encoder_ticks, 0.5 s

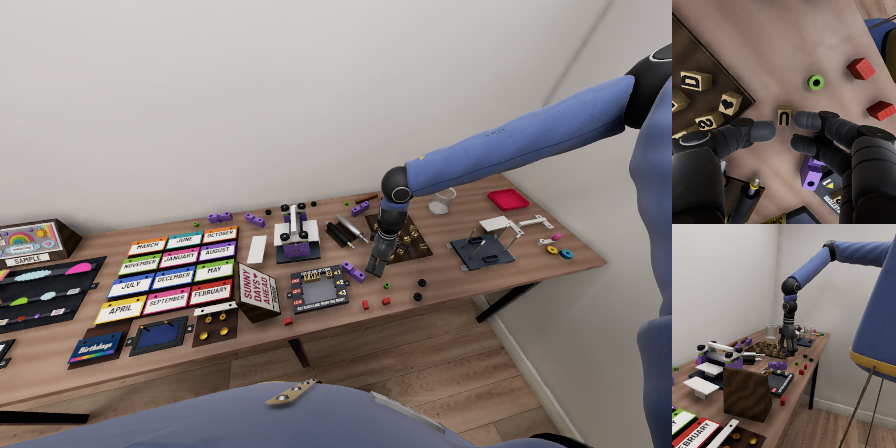R joints 103 22 -126 121 -57 -5 24, 587 -65 51, 0 0 -100, -94 34 0, 17, tips 0 -20 158, 15 19 160, -15 19 160. Torso joints 808. Base. Camera 135 10 755, 66 12 -74, 18 -98 0
3219,2302,613,3426,1395,1989,2316,17,0,-20,158,15,19,160,-15,19,160,808,0,0,2048

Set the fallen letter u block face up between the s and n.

3210,2301,611,3421,1398,1981,2315,17,0,-20,158,15,19,160,-15,19,160,808,0,0,2048
